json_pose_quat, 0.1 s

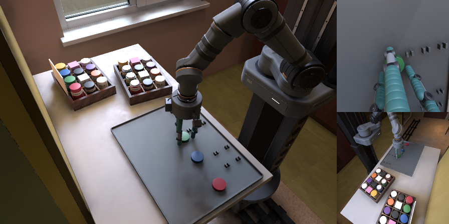R 465 -18 24, 0 0 -100, -87 -50 0, 55. Camera 853 464 779, -38 -58 -72, -84 53 2
{"arm": {"position": [0.465, -0.018, 0.024], "rotation": [0.000, -0.866, 0.500, 0.002], "gripper": 0.055}}

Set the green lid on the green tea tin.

{"arm": {"position": [0.464, -0.019, 0.020], "rotation": [0.001, -0.866, 0.500, 0.001]}}
